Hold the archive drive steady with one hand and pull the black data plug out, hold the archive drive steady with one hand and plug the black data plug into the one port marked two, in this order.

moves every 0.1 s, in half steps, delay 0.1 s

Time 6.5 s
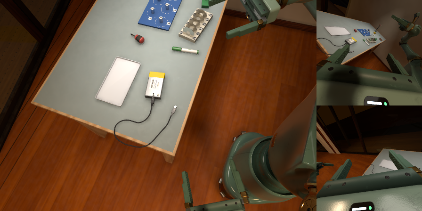C567 R527601351405513473473501596110e616631416 L517631262488521597592465519110e546683184

hold
R500504500 L500502500
R500514500e489522500 L500512500e505506490
R499526501e479542501 L499526501e505516485
R496538501e473554503 L499538501e502528485
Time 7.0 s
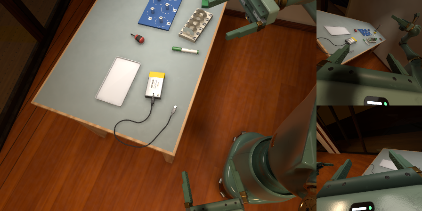C567 R528603351405513473473501596110e615633416 L517632262488521597591465519110e547684183

R496546501499500499500e474558505 L499546501e502538490
R499554501e476562506 L499552501500500500500e506546495
R500556500e480562508 L500554500e509550498
R500550500e480554508 L500550500e503546500
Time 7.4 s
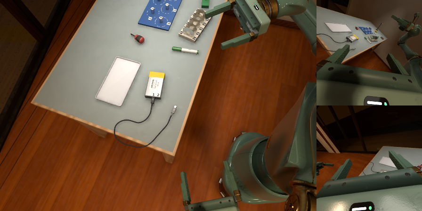C567 R526615351405514473473502596110e609649418 L516644262487521597591464520110e549694180

R499544499e479548506 L496548501500500497500e496546501
R499540499e477546508 L488552505499500496500e491544502
R500542500e477546508 L486558508497500494500e490544504
R500548500e480550508 L484564509496500493500e493546504
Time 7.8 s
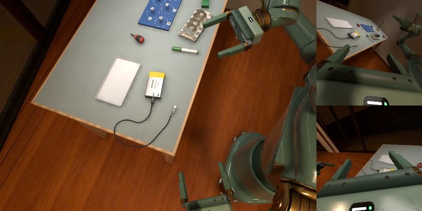C567 R526624351405514473473502596110e605659419 L514656263488522597590462520110e548704181

R501544499e480546508 L483560508496500493500e490544504
R501538499e477542508 L483558508497502494500e490542504
R501540499e478542509 L483560508497500494500e493544504
R501542499e477544508 L484562509497500494500e493544504
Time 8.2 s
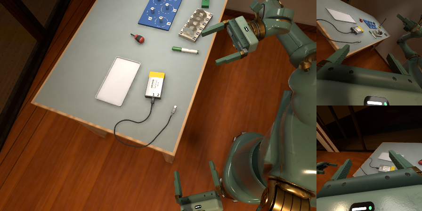C567 R526634351405514473473502596110e601669421 L510669265489525596588458521110e546713181

R500540500e473546506 L484560509496500493500e490544504
R494546503500500497500e473550506 L483560508496500493500e491542502
R486554508499500496500e477552508 L484558506497500494500e491540502
R480558511497500494500e478554509 L486556508497500494500e489542502
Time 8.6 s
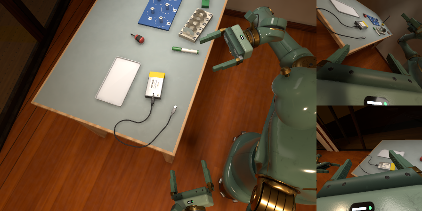C567 R525644352405515473473503596110e595679422 L506682267491528596586454522110e544723182

R481552509497500494500e477548508 L487546507497500494500e481540504
R487536507e481534506 L493532504e486528502
R494516503 L499514501499500499500e494514500
hold
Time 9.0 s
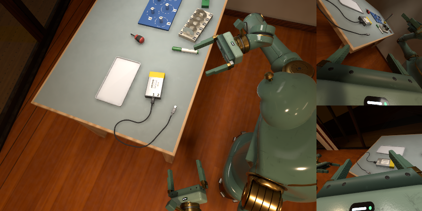C567 R521652354405517472473505596110e592686424 L504689268491530595585452523110e541729183

L501500499
hold
hold
R489510502504492496490 L492502518496504504460
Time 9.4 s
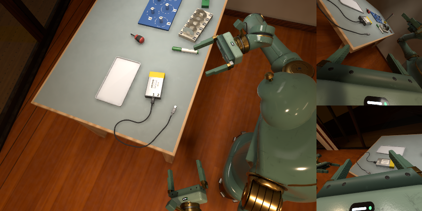C567 R521652354405517472473505596110e592686424 L505689268491530595585452523110e542728183

R476520503510484490500 L483504538494508508460
R461532508516474485500 L475506558490512512460
R456538508520468484500 L472504570488516514460
R452542509520468484500 L469504572487516515500
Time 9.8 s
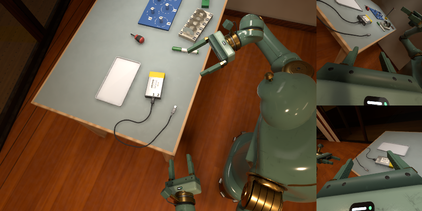C567 R514658355413530460457497590100e591689423 L500690279497536593590460518033e530718181

R453540511519468482500 L469506570487514515500e422418507
R456538511519470482500 L468506565488514514500e424436527
R459538511520470484500 L468506565488514514500e423474555
R457540512522468482500 L468506568487514515500e422498578
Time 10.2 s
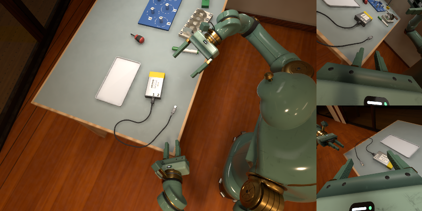C567 R504666357429546447437492578100e586688421 L493691293504545589595471511032e513705186

R453542514523466481500 L464506576487516515500
R446548515525462480500 L460506586484518518500
R443552518528458480500 L458508593482520519500
R444554519529458478500 L458506596482522522500
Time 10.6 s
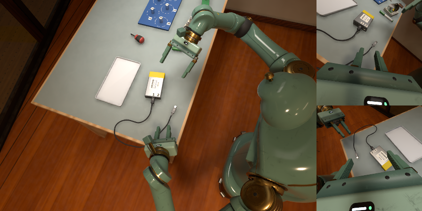C567 R493677360453565440417491555100e575681415 L485693310509556583599483501032e497704207

R445558521529460478500 L458508593484520521500
R445568521528460480500 L460512589482518519500
R451570521525466483500 L464516576485516516500
R461560517520474487500 L474516560488514514500
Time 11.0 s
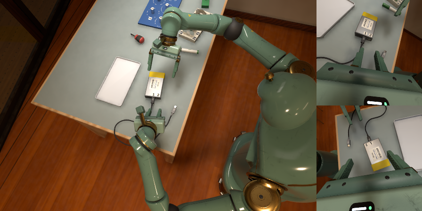C567 R482690364481581444404497528100e560671403 L476696328513567573599495488032e488696228

R473544512516482491500 L481512542491510511500
R481534509512486492500 L487508531494506508500
R488522505509492495500 L494506520497502506500
R494510503 L497502508
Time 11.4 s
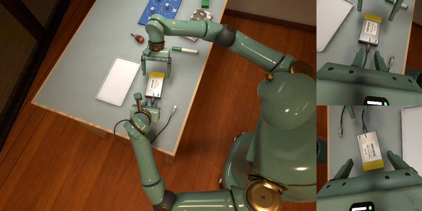C567 R477698366492586450401501517100e552668392 L473698335513571569598499483032e487693236

hold
hold
hold
R501498499
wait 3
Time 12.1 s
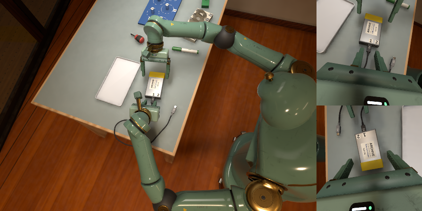C567 R477698366492587451401501517100e552668391 L473698336512571569599500483032e487693236

hold
R503496500
hold
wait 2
R500508494500498500494 L504506507
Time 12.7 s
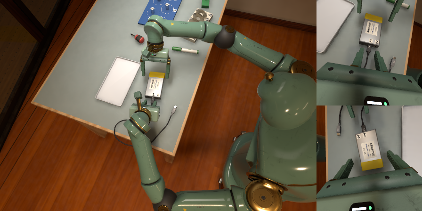C567 R477698366492587451401501517100e552668392 L473698336512571569599500483032e487693236

R500520489 L506516516500502500500
R498530483 L508526523
R498534483 L508530523
R499530484 L506528519501500501500
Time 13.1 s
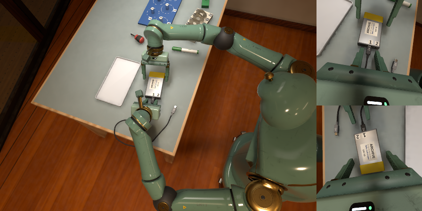C567 R476704363492587451401501516094e551672392 L474703340513571569598500482032e487696239

R500522489 L504522513
R500514492 L502514509
R499510493 L503510506
L503506503
